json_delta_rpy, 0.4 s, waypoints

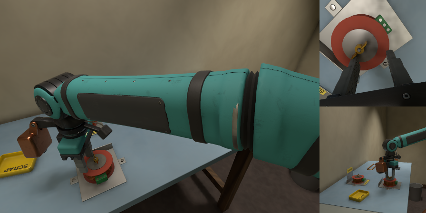R 538 300 71, -1 0 -100, -88 47 0, 44. Camera 146 277 506, 71 -40 -58, -49 -87 0

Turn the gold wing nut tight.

{"arm": {"position": {"x": -18.4, "y": -36.2, "z": 0.4}, "rotation": {"roll": 0.2, "pitch": -0.2, "yaw": 2.6}}}
